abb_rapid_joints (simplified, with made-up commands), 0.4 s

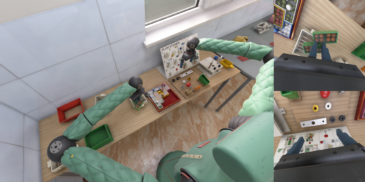R joints 119 76 -117 110 -83 89 -144, 671 -518 157, 0 0 -100, 5 100 0, 110. L joints 97 36 -91 119 -84 90 -88, 636 40 152, 0 1 -100, -16 99 1, 15. Torso joints 539. Base. Camera 216 272 958, 50 -28 -82, -58 -81 -8
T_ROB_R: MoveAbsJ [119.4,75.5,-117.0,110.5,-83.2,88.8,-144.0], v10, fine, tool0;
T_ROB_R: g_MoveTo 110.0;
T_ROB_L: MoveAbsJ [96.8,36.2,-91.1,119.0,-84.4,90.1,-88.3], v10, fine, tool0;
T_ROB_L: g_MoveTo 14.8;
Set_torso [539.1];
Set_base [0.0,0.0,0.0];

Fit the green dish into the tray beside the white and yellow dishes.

T_ROB_R: MoveAbsJ [119.5,75.5,-117.0,110.6,-83.1,88.9,-143.9], v10, fine, tool0;
T_ROB_L: MoveAbsJ [96.5,23.8,-91.1,117.8,-84.6,88.5,-94.0], v400, fine, tool0;
T_ROB_L: g_MoveTo 0.0;
